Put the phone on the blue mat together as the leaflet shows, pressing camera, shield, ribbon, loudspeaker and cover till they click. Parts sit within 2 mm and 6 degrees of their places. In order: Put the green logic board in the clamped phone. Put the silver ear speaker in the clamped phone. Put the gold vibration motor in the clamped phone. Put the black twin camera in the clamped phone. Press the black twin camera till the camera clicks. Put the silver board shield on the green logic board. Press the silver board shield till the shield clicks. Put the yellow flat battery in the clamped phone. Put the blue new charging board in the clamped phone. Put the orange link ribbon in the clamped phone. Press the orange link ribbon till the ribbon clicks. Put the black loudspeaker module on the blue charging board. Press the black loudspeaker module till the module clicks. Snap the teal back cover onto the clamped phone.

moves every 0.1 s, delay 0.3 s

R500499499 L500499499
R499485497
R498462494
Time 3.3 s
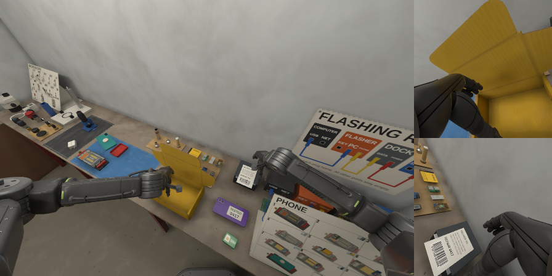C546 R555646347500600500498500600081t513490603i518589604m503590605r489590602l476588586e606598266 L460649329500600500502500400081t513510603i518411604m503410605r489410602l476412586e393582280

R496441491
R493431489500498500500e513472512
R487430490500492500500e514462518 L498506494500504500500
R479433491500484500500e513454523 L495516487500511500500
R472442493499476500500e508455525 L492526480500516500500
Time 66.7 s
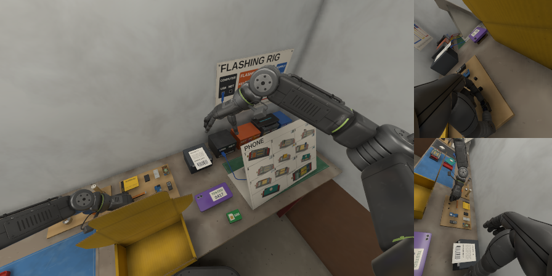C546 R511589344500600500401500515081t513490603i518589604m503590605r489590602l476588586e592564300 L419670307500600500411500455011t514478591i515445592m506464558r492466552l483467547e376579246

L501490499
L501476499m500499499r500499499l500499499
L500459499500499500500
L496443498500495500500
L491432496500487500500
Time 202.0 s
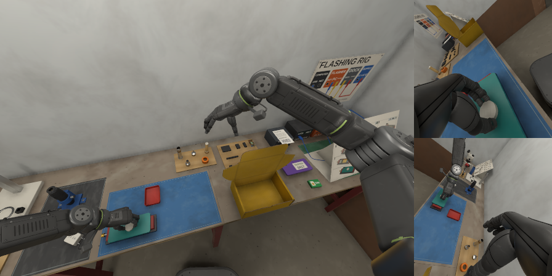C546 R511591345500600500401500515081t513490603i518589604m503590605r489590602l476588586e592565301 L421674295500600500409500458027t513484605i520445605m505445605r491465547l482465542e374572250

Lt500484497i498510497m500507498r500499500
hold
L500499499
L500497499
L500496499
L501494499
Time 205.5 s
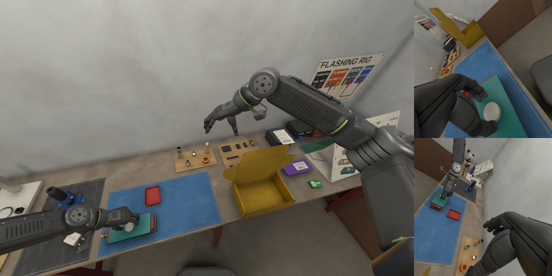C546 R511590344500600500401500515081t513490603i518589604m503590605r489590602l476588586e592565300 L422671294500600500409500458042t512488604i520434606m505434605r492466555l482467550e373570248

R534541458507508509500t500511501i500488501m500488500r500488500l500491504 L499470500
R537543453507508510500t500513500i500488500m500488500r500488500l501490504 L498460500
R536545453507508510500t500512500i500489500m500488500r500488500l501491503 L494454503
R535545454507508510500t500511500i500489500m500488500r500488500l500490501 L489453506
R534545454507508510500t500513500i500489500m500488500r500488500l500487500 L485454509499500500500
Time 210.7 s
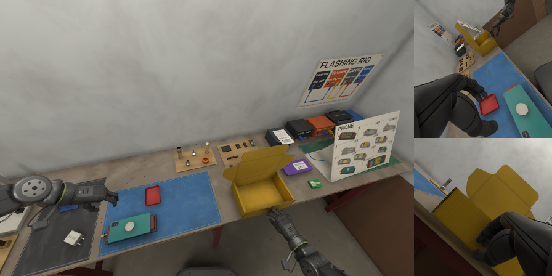C546 R567679305479579558474438574012t513527604i518551606m503552605r490552602l477554592e604606216 L412636300500600500409499458042t512488604i520434606m505434605r492466555l482467550e370554234

R499500506
R498499506
R498499507
R498499507
R499500507
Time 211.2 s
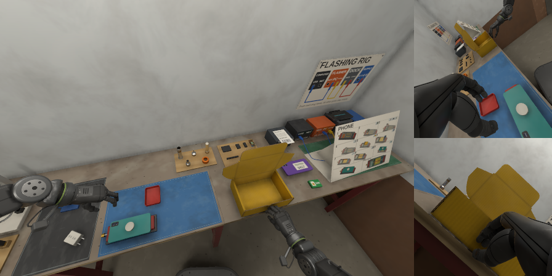C546 R566679307479579558474438574012t513527604i518551606m503551605r490552602l477554592e604607218 L412636300500600500409499458042t512488604i520434606m505434605r492466555l482467550e370554234

R499500506
R499500506
R498500506
R498500506
R498500506
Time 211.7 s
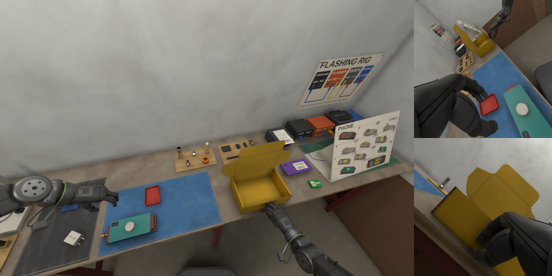C546 R565679310479579558474439574012t513527604i518551606m503551605r490552602l477554592e603608219 L412636300500600500409499458042t512488604i520434606m505434605r492466555l482467550e370554234

R499499506
R499499506
R499499507
R498500507
R498500506m500501499
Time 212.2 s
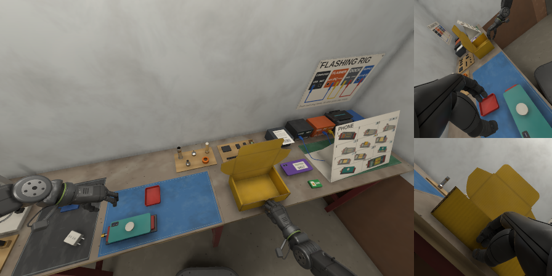C546 R565679313479579558474438574012t513527604i518551606m503551605r490552602l477554592e602609221 L412636300500600500409499458042t512488604i520434606m505434605r492466555l482467550e370554234

R498500506
R499499506m500501500
R499499507
R499500506
R498500506
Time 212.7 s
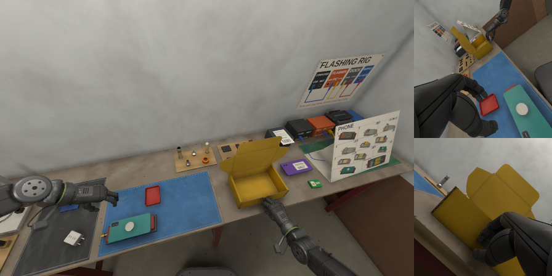C546 R564679316479579558474439574012t513527604i518551606m503551604r490552602l477554592e601610222 L412636300500600500409499458042t512488604i520434606m505434605r492466555l482467550e370554234

R499500505
hold
hold
hold
hold
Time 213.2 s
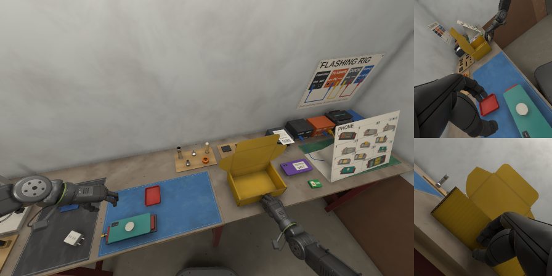C546 R563679319479579558474438574012t513527604i518551606m503552605r490552602l477554592e600611224 L412636300500600500409499458042t512488604i520434606m505434605r492466555l482467550e370554234

Rm500500501
hold
R500500499
hold
Rm500500499
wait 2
R502496490t500495500i500506500m500505500r500505500l500505500
R505492481t500489500i500511500m500511500r500510500l500510500
R508485471t500484500i500516500m500515500r500515500l500514500
R511480466l500512500
R513472467
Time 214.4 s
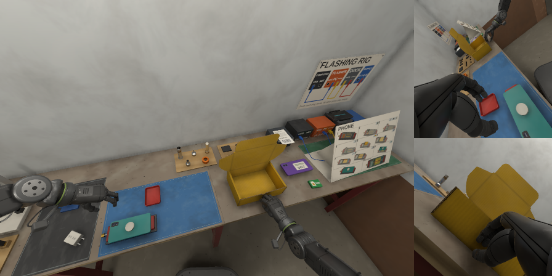C546 R563679319479579558474439574014t513526604i518552606m503553605r490553602l477555592e601611224 L412636300500600500409499458042t512488604i520434606m505434605r492466555l482467550e370554234

R513465472e519468473
R514460479e519466477
R514457483e518465479
R514456485e516464480
R512458486e514465482
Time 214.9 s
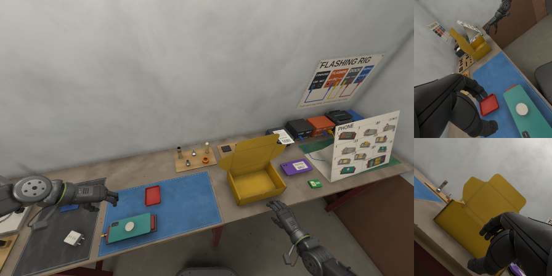C546 R567670306480579558474439575045t513511604i518568606m503568605r489568602l477570592e606602213 L412636300500600500409499458042t512488604i520434606m505434605r492466555l482467550e370554234

R508470491
R504484495
hold
hold
hold
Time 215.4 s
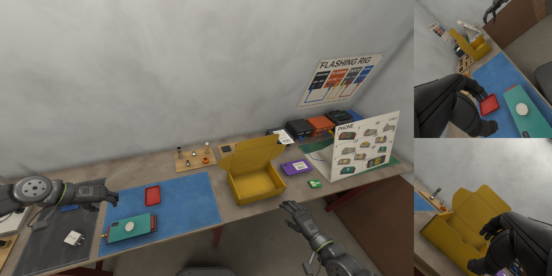C546 R573653300480579558473439575045t513510604i518568606m503568605r489568602l477570592e613588204 L412636300500600500409499458042t512488604i520434606m505434605r492466555l482467550e370554234

hold
hold
hold
hold
hold
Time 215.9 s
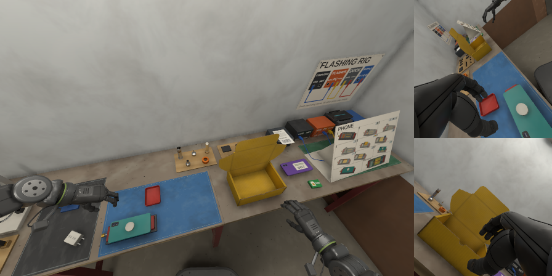C546 R573652300479579558474439574045t513510604i518568606m503568605r489568602l477570592e613587204 L412636300500600500409499458042t512488604i520434606m505434605r492466555l482467550e370554234

hold
hold
hold
hold
hold
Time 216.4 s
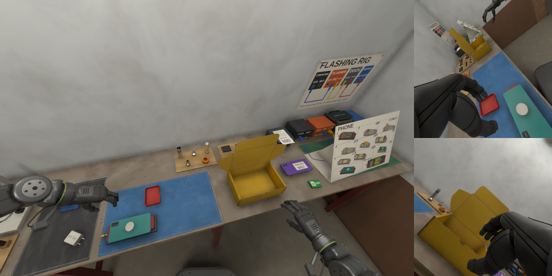C546 R573652300479579558474438574045t513510604i518568606m503568605r489568602l477570592e613587204 L412636300500600500409499458042t512488604i520434606m505434605r492466555l482467550e370554234

done
